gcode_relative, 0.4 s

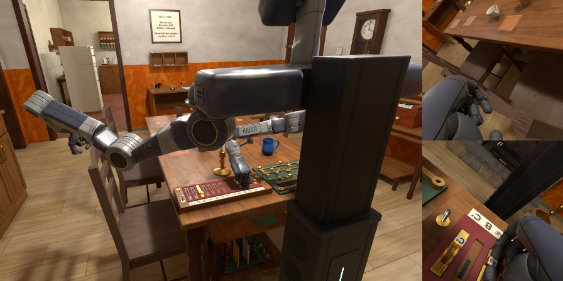R 395 -43 791, -2 -3 -100, -100 -8 2, 3, tips 18 33 106, 18 57 108, 7 45 63, -10 43 56, -22 42 51. L 491 588 1013, 0 -1 -100, -88 47 0, 13, tips 17 -27 107, 17 -67 108, 6 -43 74, -10 -40 66, -21 -39 60. Base. Camera -449 394 1375, 88 -30 -36, -32 -95 -1

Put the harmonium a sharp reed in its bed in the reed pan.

T1 G91 G1 X-0.1 Y-0.1 Z8.6 A0.0 B0.0 C0.0 S13.7
T1 M100 (thumb) -0.1 -7.6 1.1
T1 M100 (index) -1.1 10.2 0.0
T1 M100 (middle) 0.0 -1.1 5.0
T1 M100 (ring) 0.1 -2.3 4.2
T1 M100 (little) -0.7 -0.2 3.3
T2 G91 G1 X0.0 Y0.0 Z0.0 A0.0 B0.0 C0.0 S13.3
